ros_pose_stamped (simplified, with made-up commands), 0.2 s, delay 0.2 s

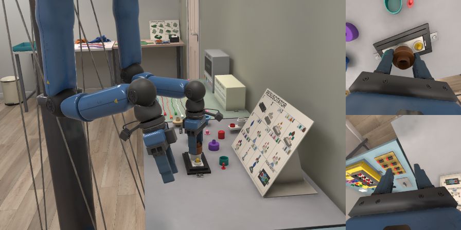R 416 -305 178, 33 -9 -94, -17 97 -15, 52. L 379 98 69, 0 0 -100, -12 -99 0, 49. Base. Camera 689 -1073 623, -30 89 -33, 95 31 -3
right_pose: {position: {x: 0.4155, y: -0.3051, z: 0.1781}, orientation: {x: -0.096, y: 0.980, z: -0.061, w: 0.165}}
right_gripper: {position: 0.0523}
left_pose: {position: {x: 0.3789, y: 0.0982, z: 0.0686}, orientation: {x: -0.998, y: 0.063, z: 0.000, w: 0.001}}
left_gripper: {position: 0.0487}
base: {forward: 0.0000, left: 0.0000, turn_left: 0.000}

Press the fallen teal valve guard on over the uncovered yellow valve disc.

right_pose: {position: {x: 0.4153, y: -0.3047, z: 0.1783}, orientation: {x: -0.096, y: 0.980, z: -0.061, w: 0.166}}
left_pose: {position: {x: 0.3784, y: 0.0974, z: 0.0683}, orientation: {x: -0.998, y: 0.063, z: 0.000, w: 0.001}}
left_gripper: {position: 0.0617}
base: {forward: 0.0001, left: 0.0000, turn_left: 0.000}
